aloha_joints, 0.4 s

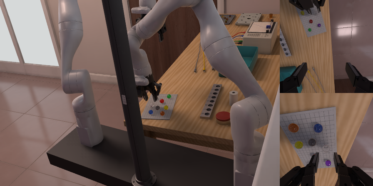R joints 58 44 -21 86 37 50 93, 315 180 60, 26 4 -97, -17 99 0, 35. L joints -27 31 -64 84 27 82 143, 488 240 263, 0 0 -100, 0 100 0, 85. Camera -741 -548 802, 70 52 -49, 52 -84 -14
[-0.474, 0.533, -1.115, 1.464, 0.479, 1.438, 2.495, 1.00, 1.015, 0.773, -0.363, 1.507, 0.648, 0.876, 1.630, 0.41]

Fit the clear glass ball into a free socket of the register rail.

[-0.474, 0.533, -1.115, 1.464, 0.479, 1.438, 2.495, 1.00, 1.026, 0.802, -0.325, 1.519, 0.651, 0.823, 1.627, 0.41]
